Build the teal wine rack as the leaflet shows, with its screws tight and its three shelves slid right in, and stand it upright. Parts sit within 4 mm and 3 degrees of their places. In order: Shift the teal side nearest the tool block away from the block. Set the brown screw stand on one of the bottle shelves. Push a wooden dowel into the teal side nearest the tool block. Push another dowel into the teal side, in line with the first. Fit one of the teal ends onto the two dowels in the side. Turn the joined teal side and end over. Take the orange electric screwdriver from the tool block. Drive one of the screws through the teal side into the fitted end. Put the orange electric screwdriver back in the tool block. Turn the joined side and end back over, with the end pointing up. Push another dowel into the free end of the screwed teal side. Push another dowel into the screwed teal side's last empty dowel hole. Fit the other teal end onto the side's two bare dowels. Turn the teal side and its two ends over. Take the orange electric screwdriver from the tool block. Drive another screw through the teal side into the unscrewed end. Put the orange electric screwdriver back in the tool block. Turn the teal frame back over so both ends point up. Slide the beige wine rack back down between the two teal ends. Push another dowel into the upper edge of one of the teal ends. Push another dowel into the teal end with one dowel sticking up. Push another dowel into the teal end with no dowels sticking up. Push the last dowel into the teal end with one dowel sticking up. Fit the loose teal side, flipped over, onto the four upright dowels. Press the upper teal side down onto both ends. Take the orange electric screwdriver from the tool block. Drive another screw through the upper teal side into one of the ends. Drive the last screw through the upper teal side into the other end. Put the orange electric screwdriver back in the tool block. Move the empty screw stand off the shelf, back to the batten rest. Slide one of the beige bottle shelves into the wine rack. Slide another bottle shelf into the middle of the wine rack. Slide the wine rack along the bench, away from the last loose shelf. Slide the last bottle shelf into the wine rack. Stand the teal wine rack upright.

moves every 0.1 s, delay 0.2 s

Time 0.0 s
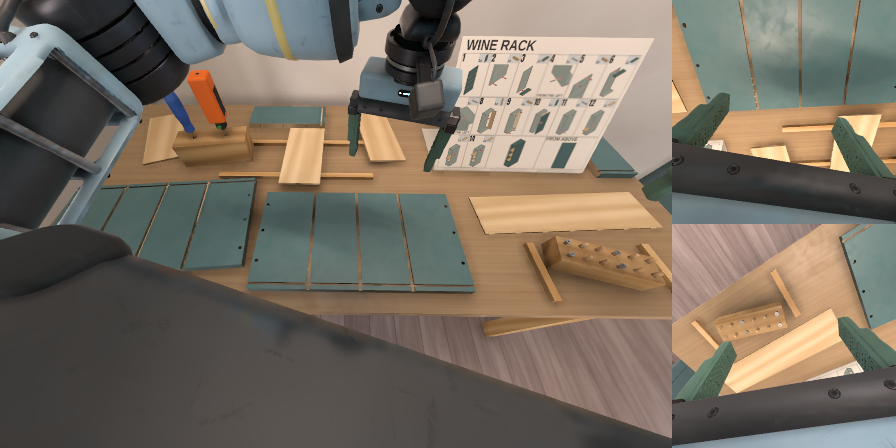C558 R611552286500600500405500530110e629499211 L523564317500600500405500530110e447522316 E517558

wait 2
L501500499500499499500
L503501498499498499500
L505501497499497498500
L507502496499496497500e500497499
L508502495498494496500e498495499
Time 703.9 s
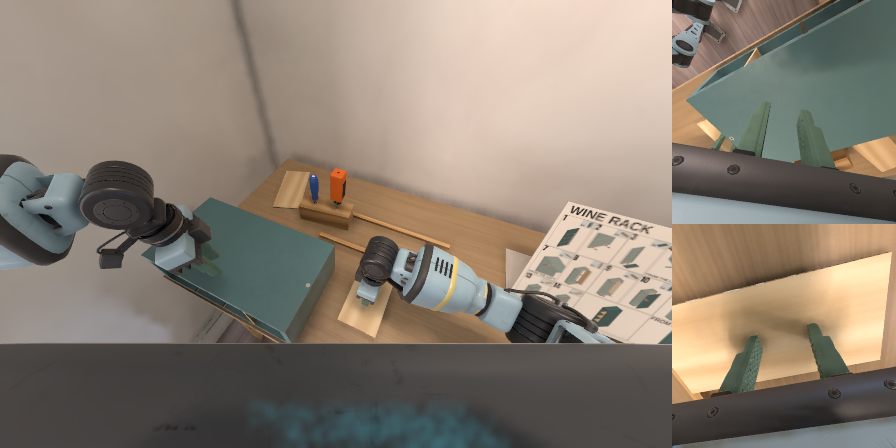C550 R526660313501600504457504410050e592604274 L438606307515599507459500591030e364542262 E500550

R496501491
R496501492
hold
hold
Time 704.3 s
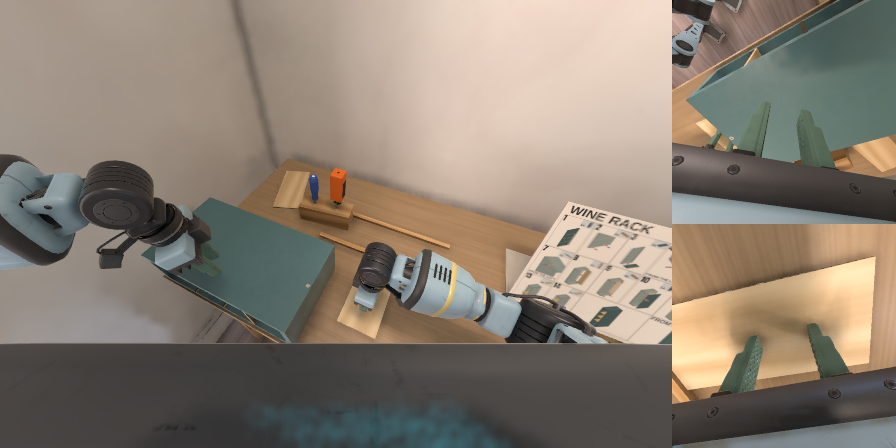C550 R524660310501600504457504410050e592605273 L438606307515599507459500591030e364542262 E500550

hold
R503499505499500500500
R505499510498500501500
R505499512498500501500
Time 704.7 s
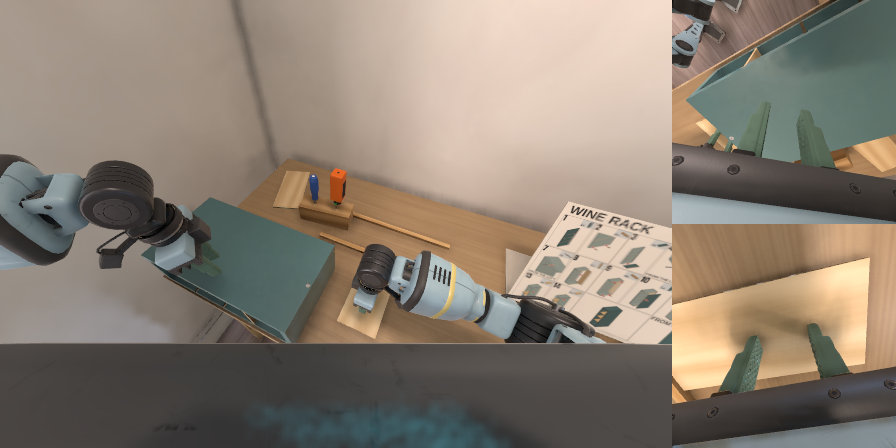C550 R524660310501600503457503410050e592605273 L438606307515599507459500591030e364542262 E500550

R505500510498500501500
R503499507
hold
R500500500
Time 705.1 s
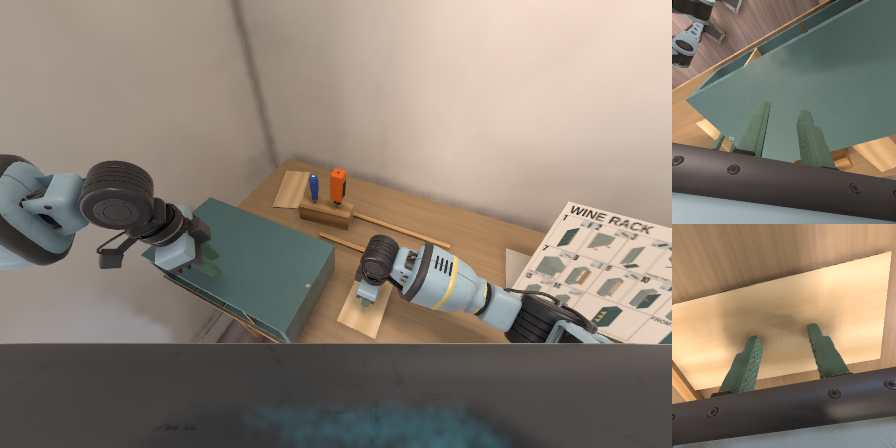C550 R526660314500600500457500410050e592604274 L438606307515599507459500591030e364542262 E500550

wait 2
R500502500
R500503500
R500504500
R500504500
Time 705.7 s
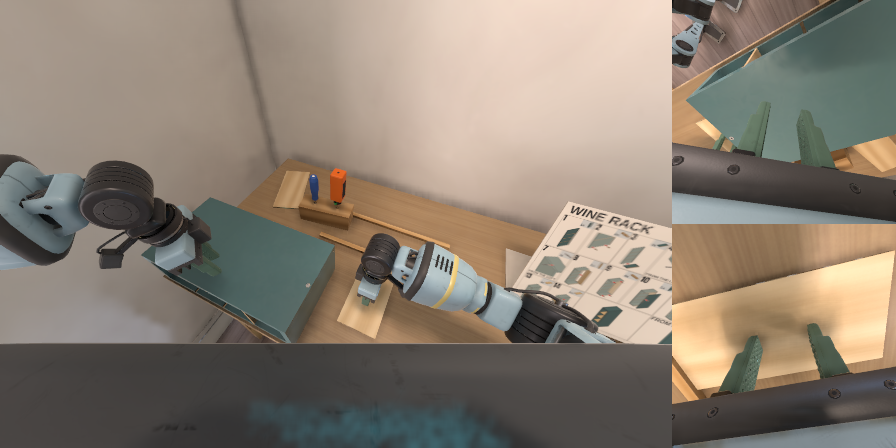C550 R526660314500600500457500410050e592604274 L438606307515599507459500591030e364542262 E500550

R500505500
R500500500
hold
hold
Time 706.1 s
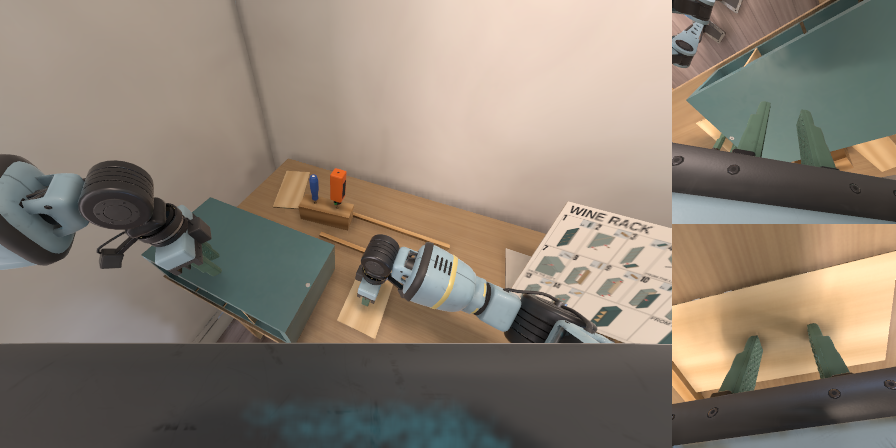C550 R526661315500600501457501410050e592604274 L438606307515599508459500591030e364542262 E500550

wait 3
R500501500
R500503500
R499504499499500500500
R499505498
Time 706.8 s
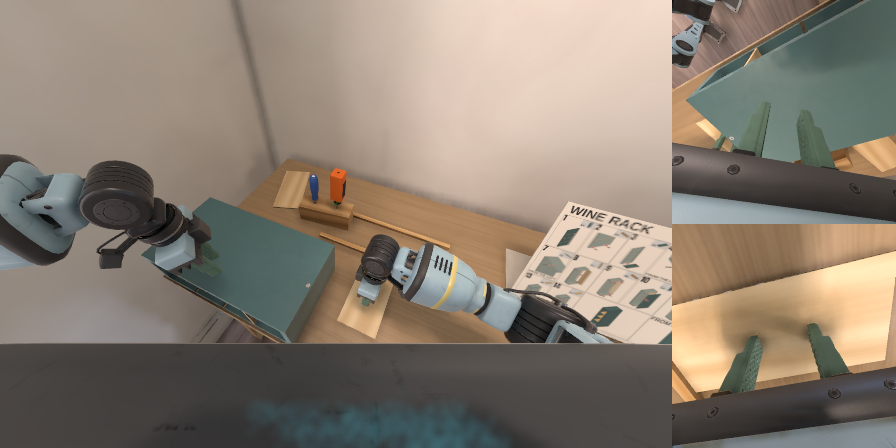C550 R526661315500600501457501410050e592604274 L438606307515599507459500591030e364542262 E500550

R498505494
R497504485
R496504478
R496503475
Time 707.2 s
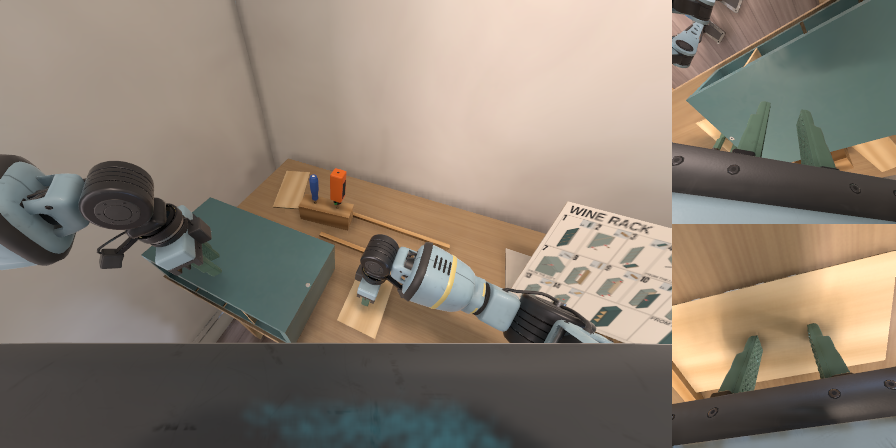C550 R525661313500600500457500410050e592605273 L438606307515599507459500591030e364542262 E500550

R495503472
R495503472
R495503473
R495502473
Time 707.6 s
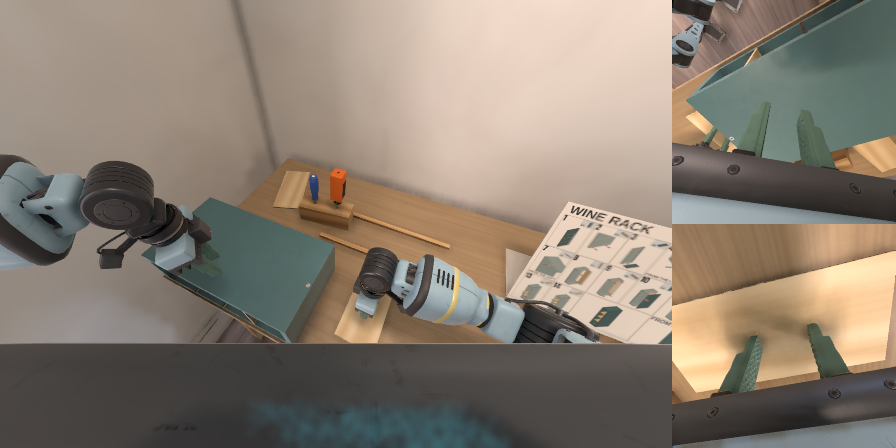C550 R524661303500600500457501410050e593607269 L438606307515599507459500591030e364542262 E500550

R495502472
R495503473
R495503474
R495503473
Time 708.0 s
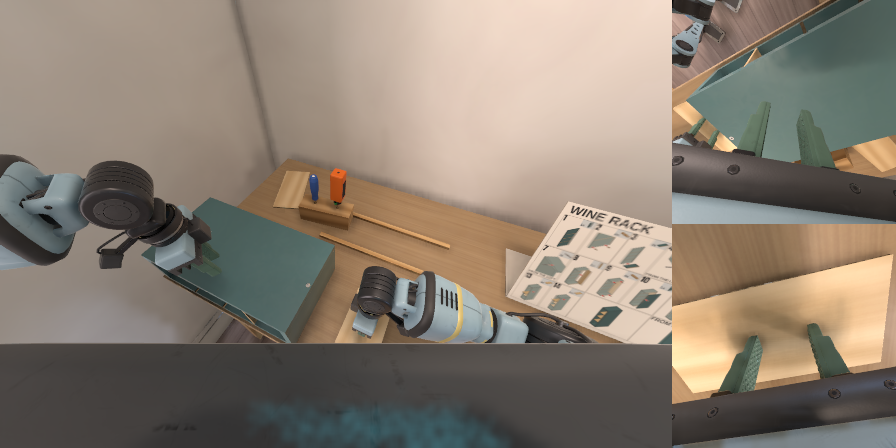C550 R521661292500600500457500410050e594610265 L438606307515599507459500591030e364542262 E500550

R495503472
R495502473
R495502473
R494502474
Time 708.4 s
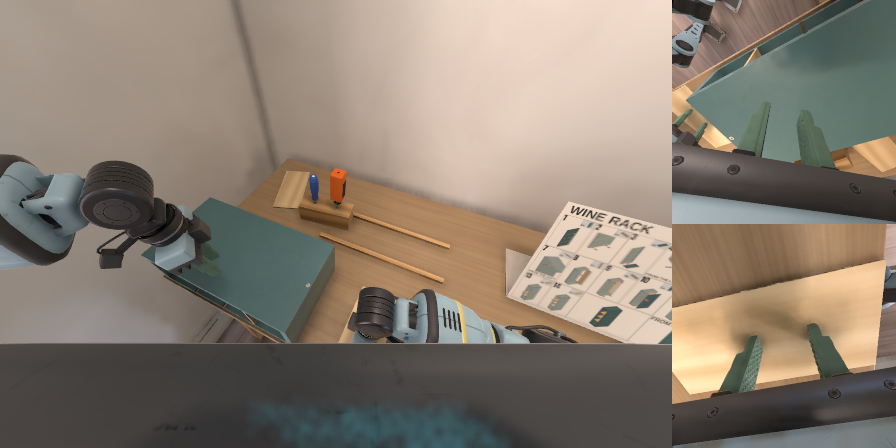C550 R519661281500600501457501410050e594613261 L438606307515599507459500591030e364542262 E500550

R495503476
R496503480
R497503486
hold
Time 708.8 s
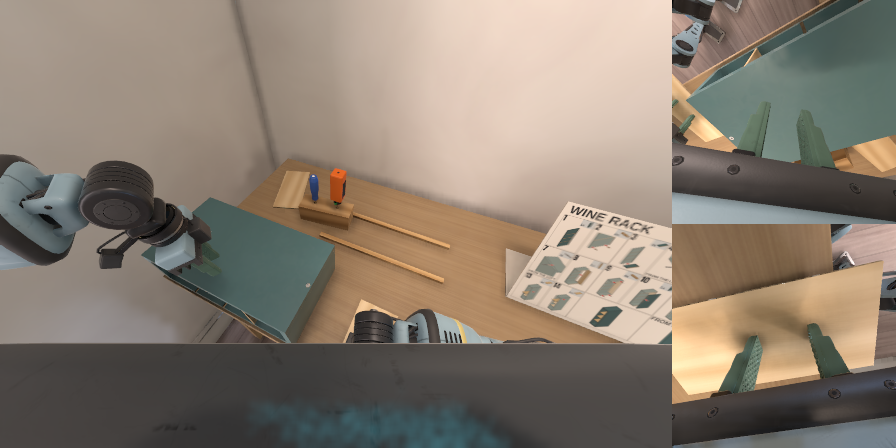C550 R517661271500600501457501410050e592615257 L438606307515599507459500591030e364542262 E500550

hold
hold
R500496499
R501488499
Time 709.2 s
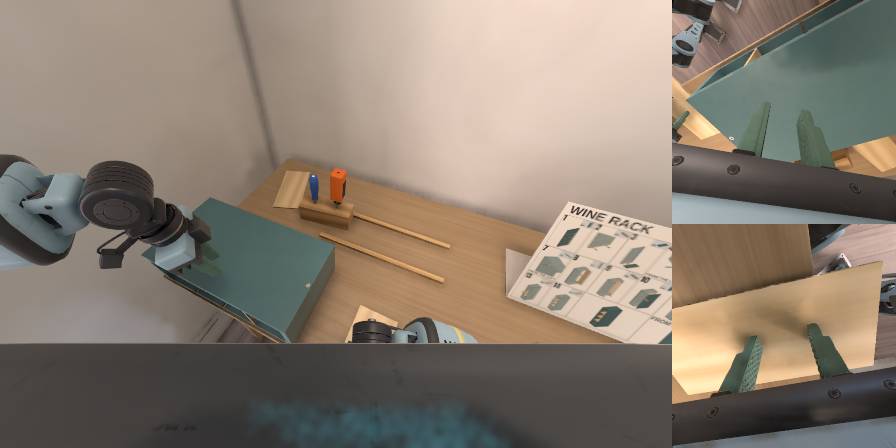C550 R517661269500600501457501410050e592615256 L438606307515599507459500591030e364542262 E500550

R501475500
R501468500e498493515
R500471501e498489522
R500481501e499488521
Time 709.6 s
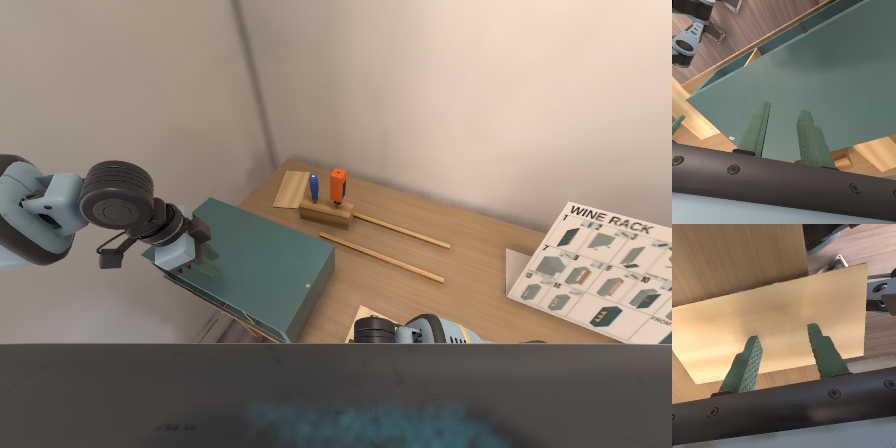C550 R517652268500600500457500410050e592614259 L438606307515599507459500591030e364542262 E500550

R500491500e500492512
hold
hold
hold
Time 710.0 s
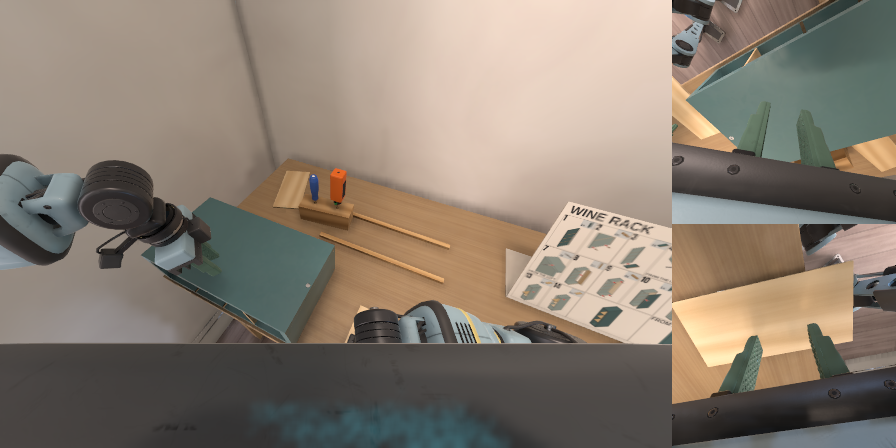C550 R517647269500600500457500410050e592611265 L438606307515599507459500591030e364542262 E500550

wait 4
R499494501e499495509
R499487501e499489517
R500482501e499485520
R501483500e499486519
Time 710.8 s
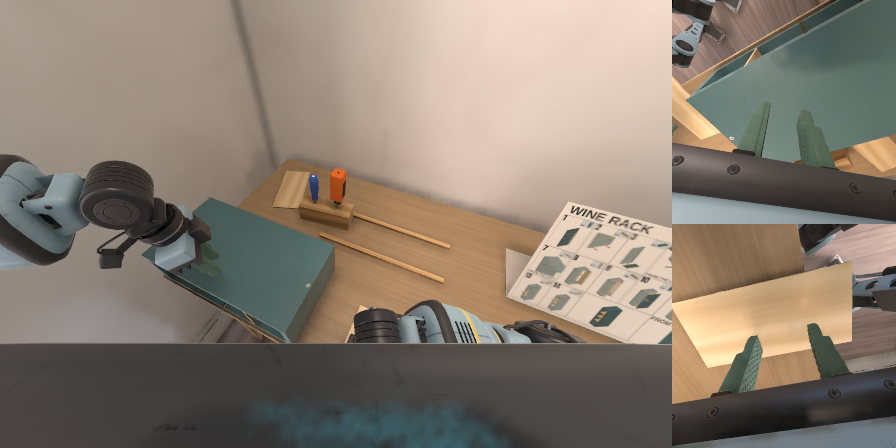C550 R517645269500600500457500410050e591609269 L438606307515599507459500591030e364542262 E500550

R500489499e499491512
hold
hold
hold
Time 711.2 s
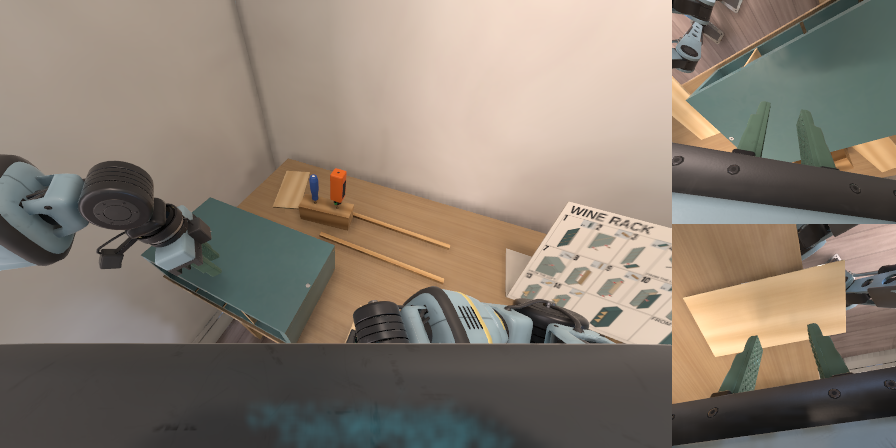C550 R517639268500600500457500410050e591605273 L438606307515599507459500591030e364542262 E500550

hold
B495500496
B487501489
B478501480
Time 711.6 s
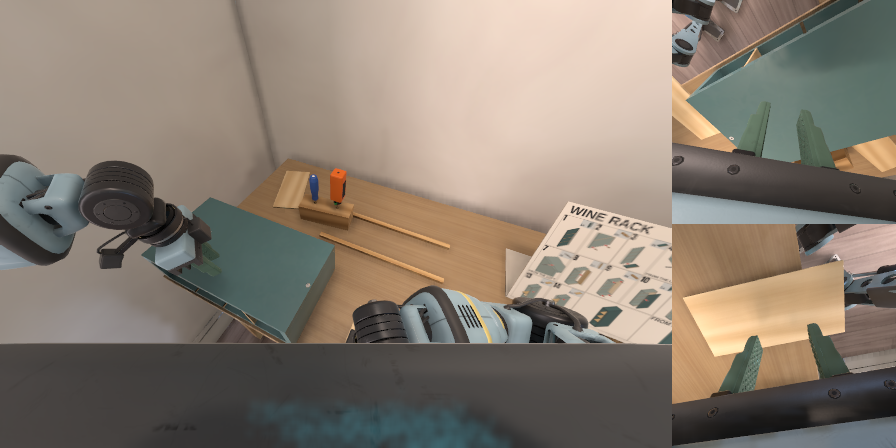C550 R517639268500600500457500410050e591605273 L438606307515599507459500591030e364542261 E500550

B469502472
B460502465
B453503458
B447504452
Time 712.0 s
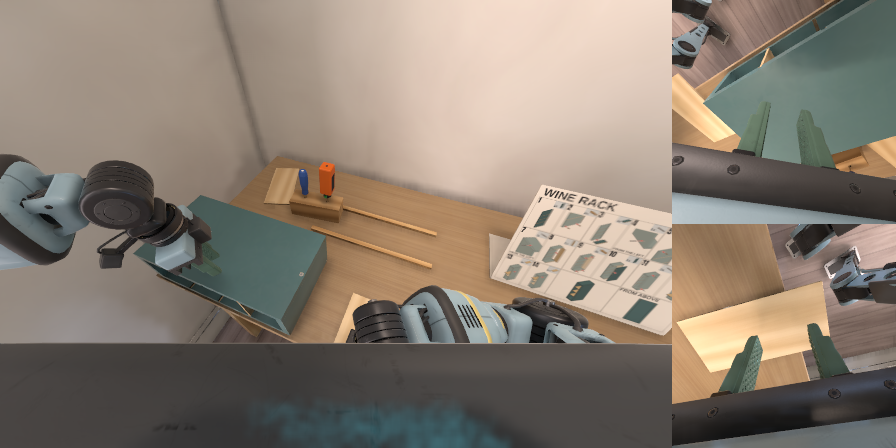C550 R517639268500600500457500410050e591605273 L438606307515599507459500591030e364542262 E500550

B441505447
B437506443
B433506440
R500500500 B431506438
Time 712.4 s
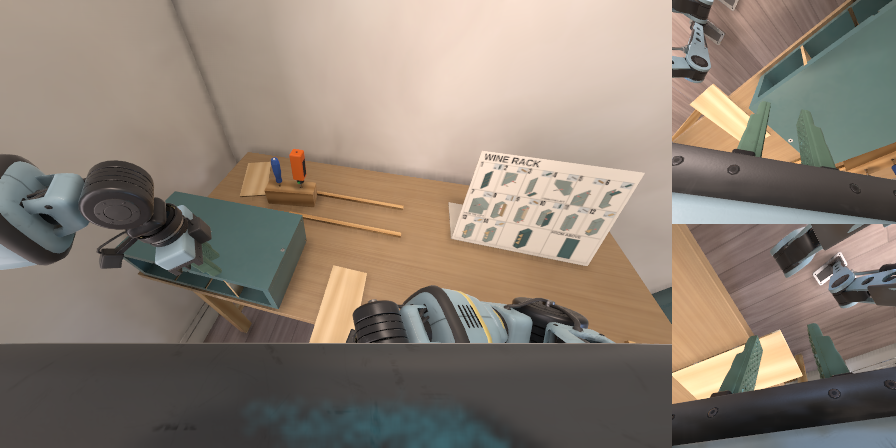C550 R517639268500600500457500410050e591605273 L438606307515599507459500591030e364542262 E500550

B430506437
B431507437
B432507438
B435506441
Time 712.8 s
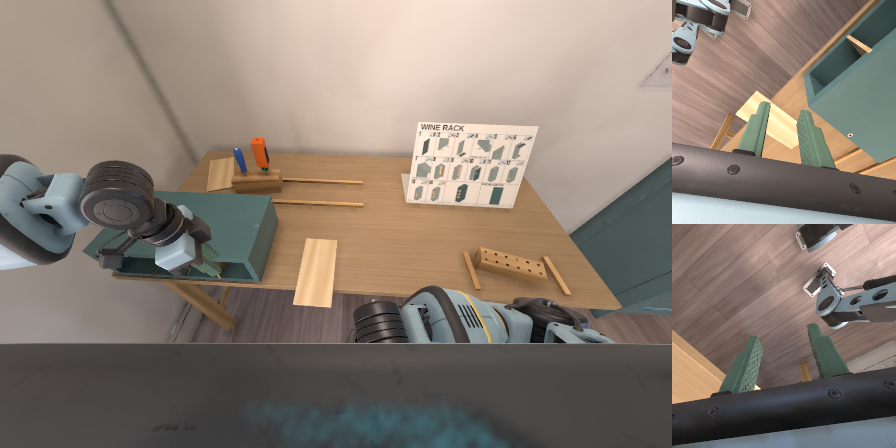C550 R517639269500600500457500410050e591605274 L438606307515599507459500591030e364542262 E500550

B439505444
B443504449
B449504454
B456503461
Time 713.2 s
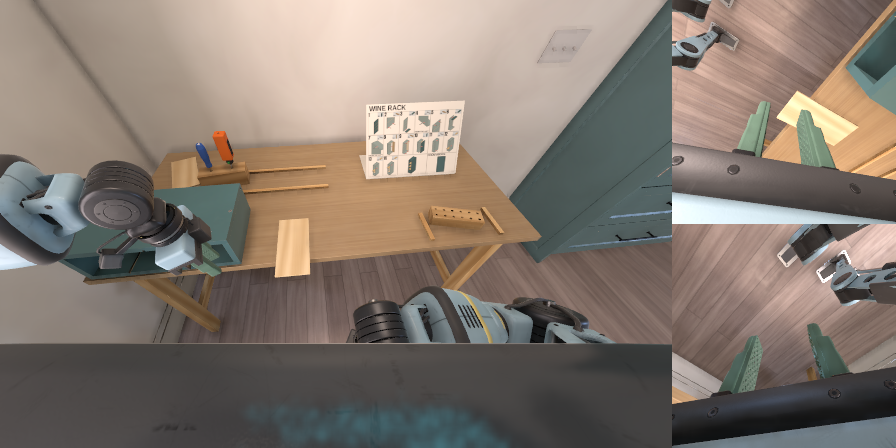C550 R517639269500600500457500410050e591605274 L438606307515599507459500591030e364542262 E500550

B464502468
B473501475
B482501483
B491501491
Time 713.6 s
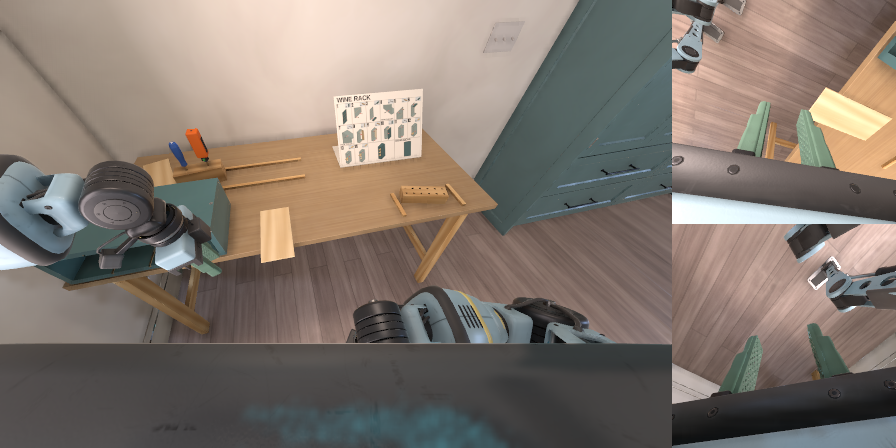C550 R517639269500600500457500410050e591605274 L438606307515599508459499591030e364542263 E500550

hold
hold
hold
hold
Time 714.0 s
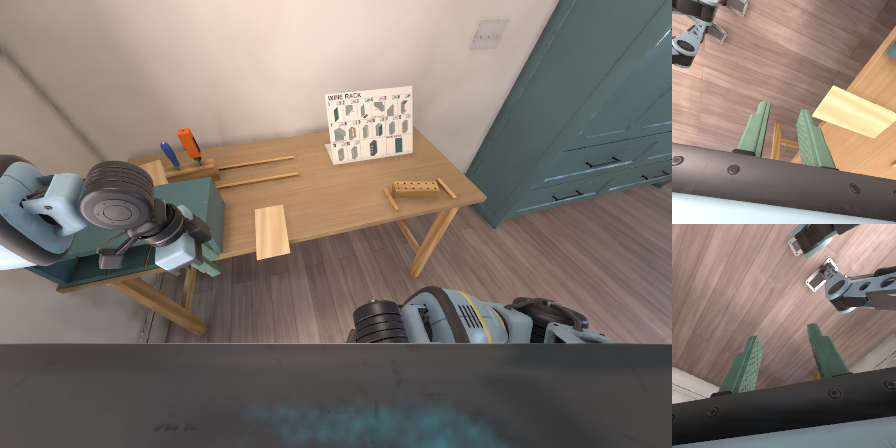C550 R517639269500600500457500410050e591605274 L438606307515599507459500591030e365542262 E500550

hold
hold
hold
hold
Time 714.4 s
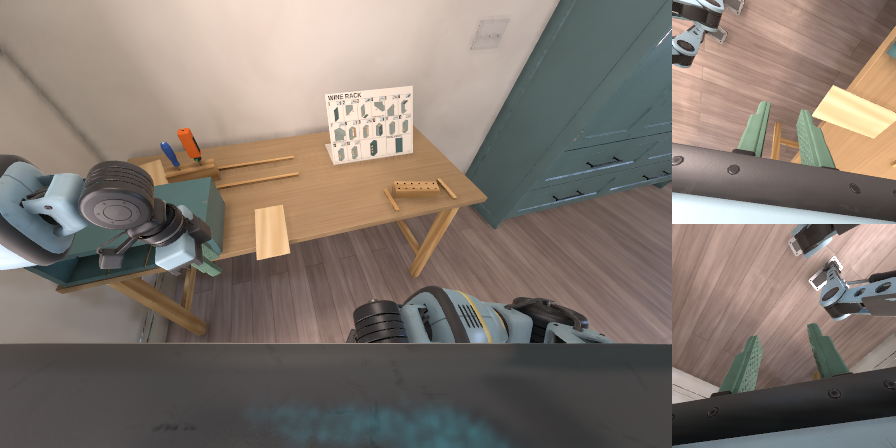C550 R517639269500600500457500410050e591605274 L438606307515599507459500591030e364542262 E500550

hold
L499501501501500501500
L499503504502500502500
L498505507502501502500
L497507510504502503500
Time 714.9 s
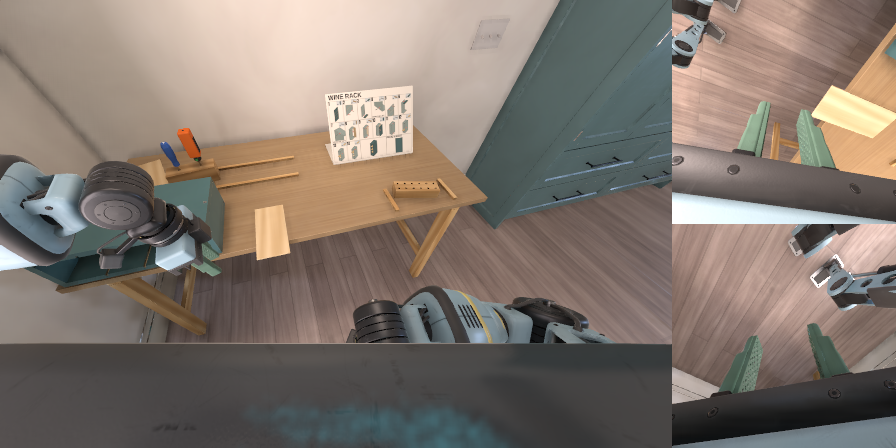C550 R517639269500600500457500410050e591605274 L438607308514599509459498591030e365542263 E500550

L496508512505502504500e503507505
L496509515506501505500e503510506
L495511517508501506500e504510507
L496512519509502507500e505510508
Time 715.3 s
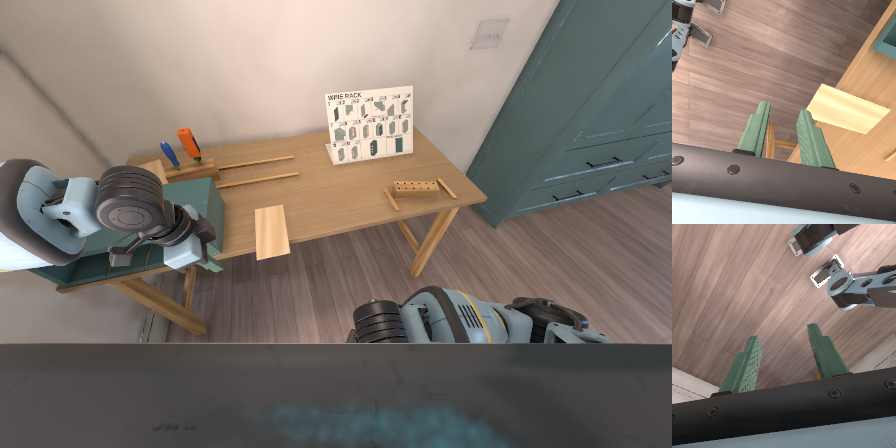C550 R517639269500600500457500410050e591605274 L436610313509598515461490592030e366545265 E500550

L496513521510503507500e506512509
L497512523511503508500e506513509
L498514523511503508500e508516510
L499511525513503508500e508517508
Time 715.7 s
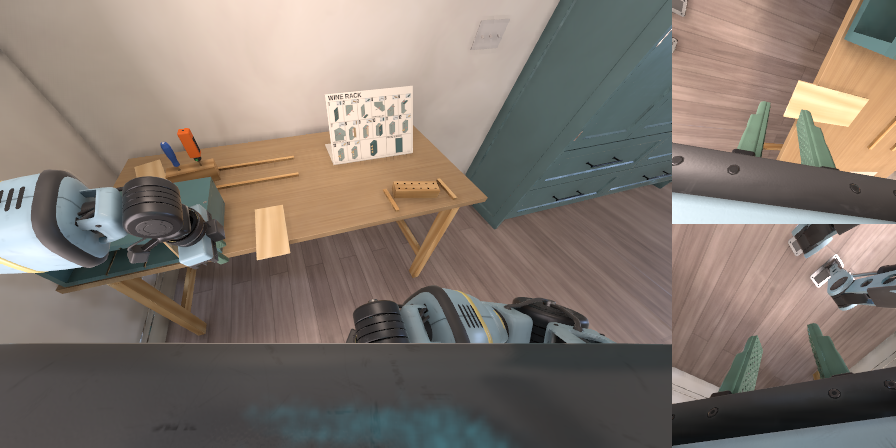C550 R517639268500600500457500410050e591605273 L434616321499596529467473590030e368549268 E500550

L500513525513503508500e508520508
L501512525514503508500e509522508
L503511524515503507500e509523507
L505509523516503507500e510524505
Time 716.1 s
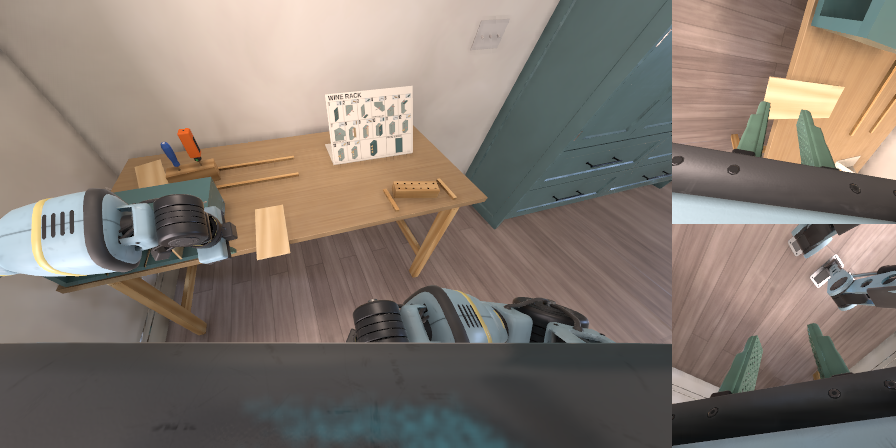C550 R517640269500600500457500410050e591605274 L435621332490588547475453584030e372558272 E500550

L506508522516503507500e511526504
L508506520516502506500e512527502
L509507517516502506500e512528501
L510504515517502505500e512528499
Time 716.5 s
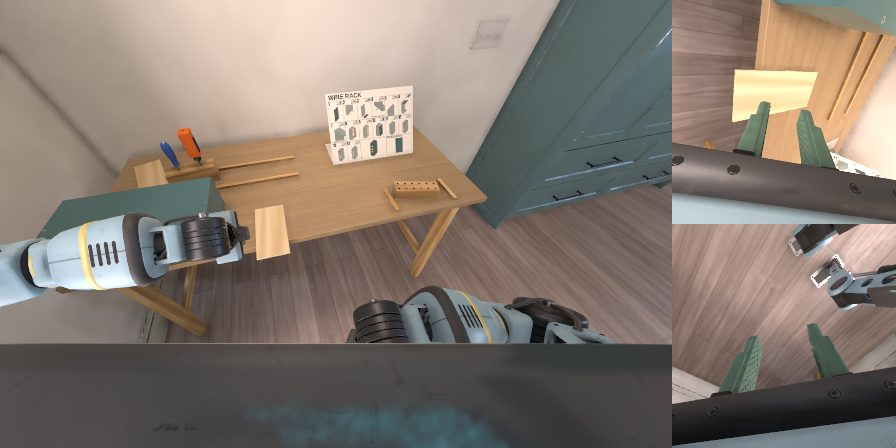C550 R517639269500600500457500410050e591605274 L437624342485574566483433572030e377569274 E500550

L511504511517501505500e512529497
L511502508517501505500e513529495
L511501506516501504500e513528493
L511501503515500503500e512528491
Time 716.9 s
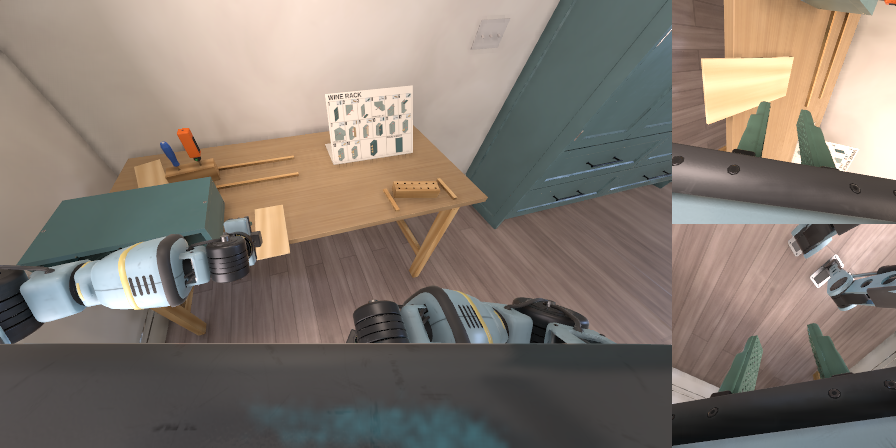C550 R517639269500600500457500410050e591605274 L442626347481554582490416553030e382581273 E500550

L510499500515500503500e512527490
L510498497515500503500e512525489
L509498495514499503500e512523488
L509497494513499503500e512522488
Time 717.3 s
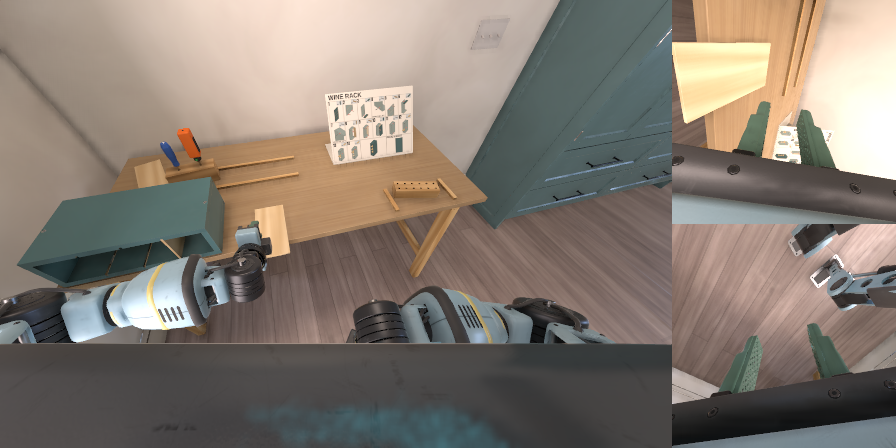C550 R517639269500600500457500410050e591605274 L446626347479534592494406534030e387592269 E500550

L508498492512499503500e511520487
L506498491511499502500e510519488
L506496491510499501500e509516488
L505498490509499502500e508515489
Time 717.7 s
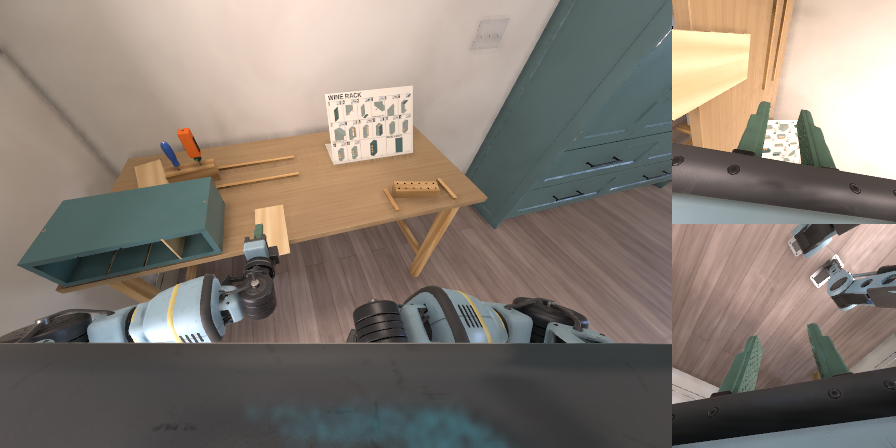C550 R517639269500600500457500410050e591605274 L449625344477517596497401516030e392601264 E500550

L505496491508499502500e508512490
L504499492506499501500e507510491
L502497494506499501500e506508492
L502499494504499501500e504507494
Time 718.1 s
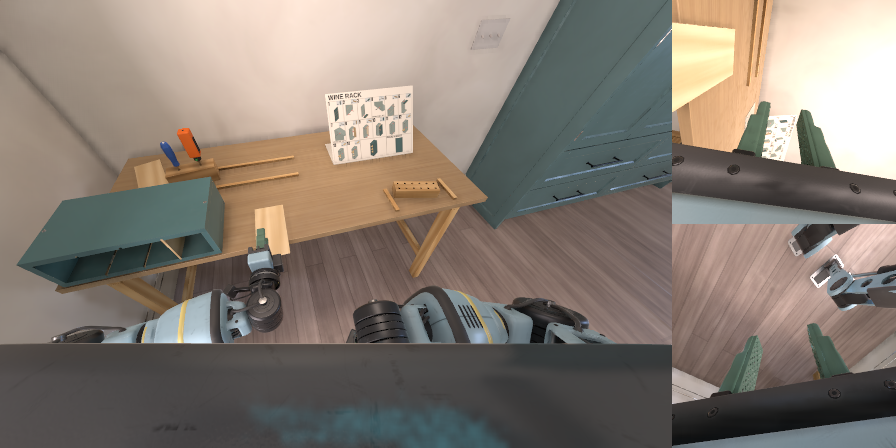C550 R517639269500600500457500410050e591605274 L451623341475505597499400505030e395606259 E500550

L502500495503499501500e503505496
Le502502498
L501499500501500500500
L500500500
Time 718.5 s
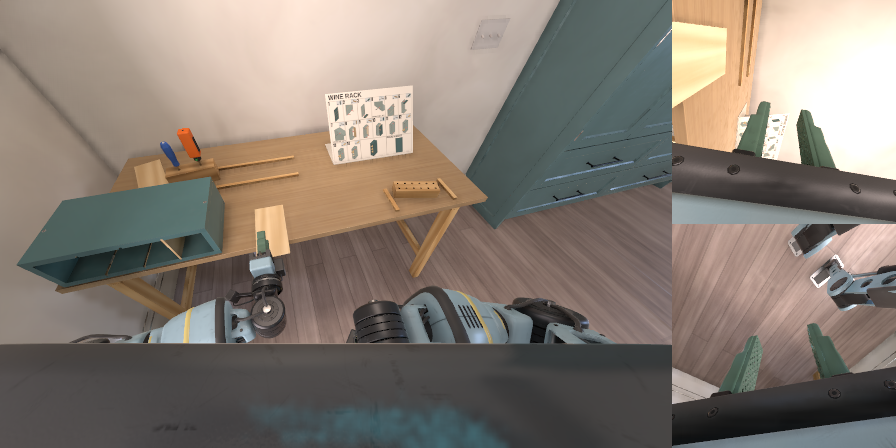C550 R517639269500600500457500410050e591605274 L452623339474500596500400500030e396608257 E500550

hold
hold
L500507500500500500503
L500517500500500500505
L500531500
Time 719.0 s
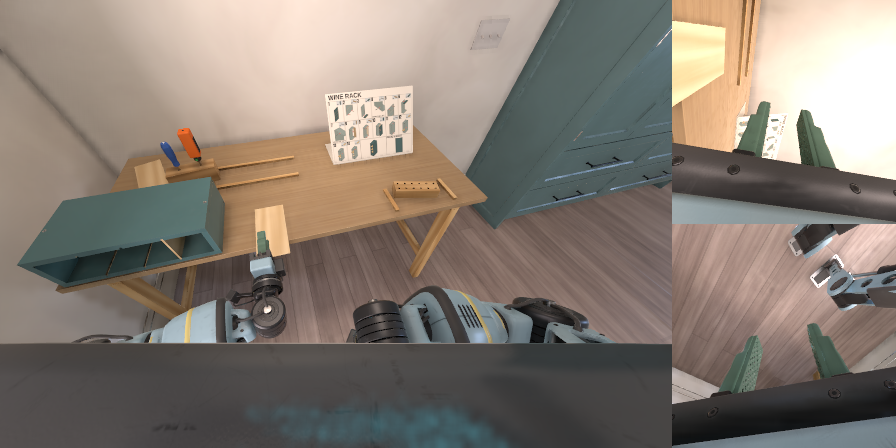C550 R517639269500600500457500410050e591605274 L452623339474500596500400500030e396608257 E500550

L500543500500500500503
L500550500
L500552500e518511498
L500551500e520510500
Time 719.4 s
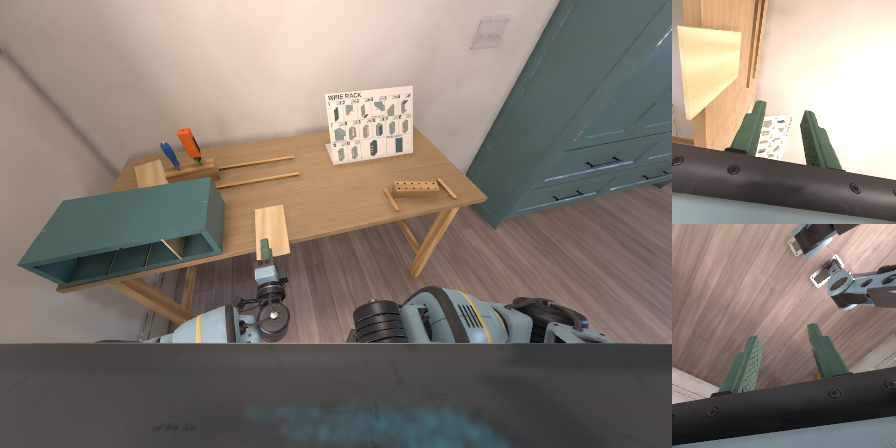C550 R517639269500600500457500410050e591605274 L452638339474500596500400500038e402613254 E500550

L500547500e522510499
L500535500
L500523499499501500503
L500511499
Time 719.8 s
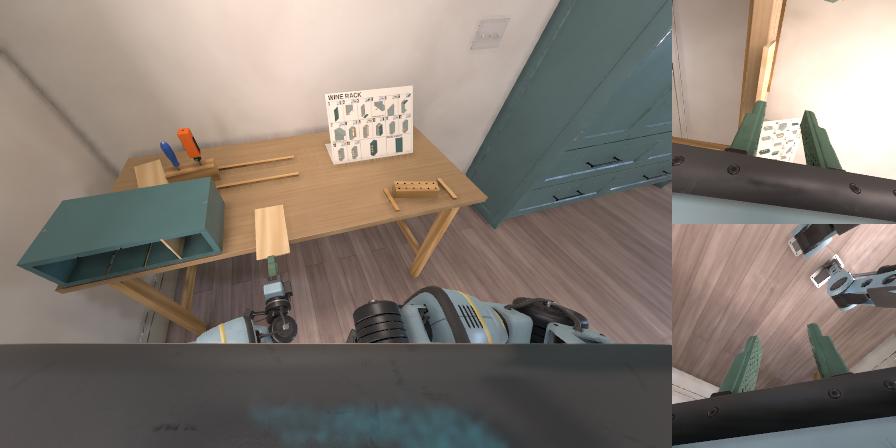C550 R517639269500600500457500410050e591605274 L452659339474499596500400499038e411617254 E500550

hold
hold
hold
hold
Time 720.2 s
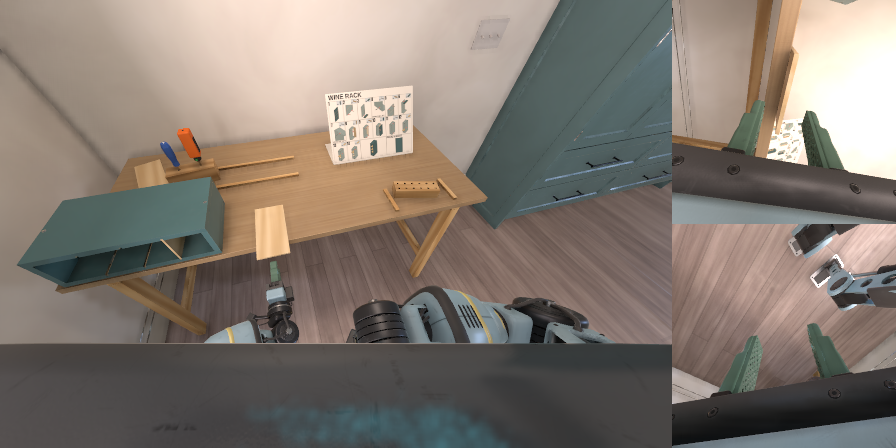C550 R517639269500600500457500410050e591605274 L452663338474500597500400500041e412617254 E500550

hold
L499499505
L498499511
L497498519
L496498524
L494498526
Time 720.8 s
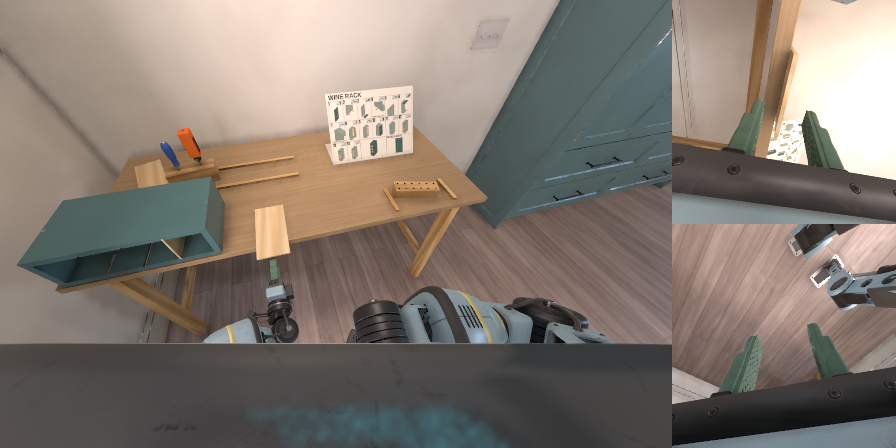C550 R517639269500600500457500410050e591605274 L451663342474500597500400500041e413617256 E500550

L494500524
L495500519
L496500514
L497500509
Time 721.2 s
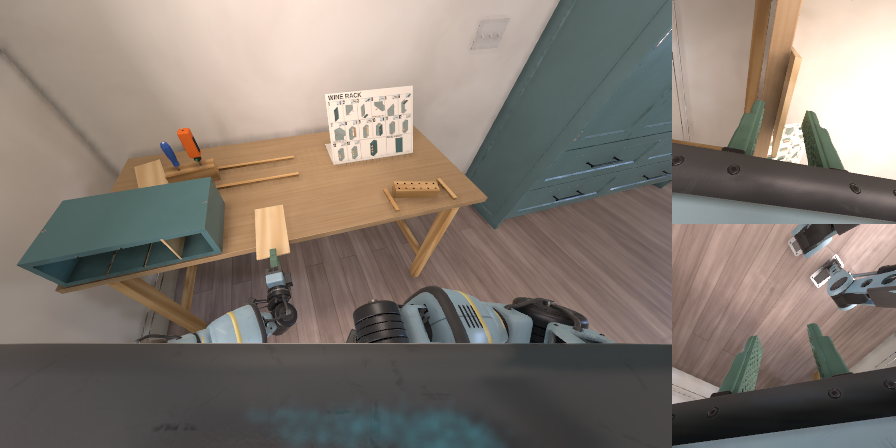C550 R517639269500600500457500410050e591605274 L449662352474500597500400500041e416615261 E500550

L499500505
L500500502
hold
hold
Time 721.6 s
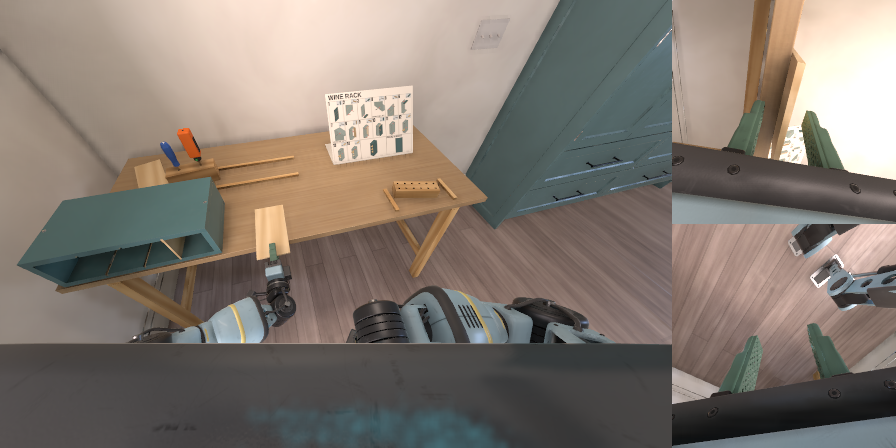C550 R517639269500600500457500410050e591605274 L448662356474500597500400500041e416615262 E500550

hold
L500500500500500500460
hold
hold
hold
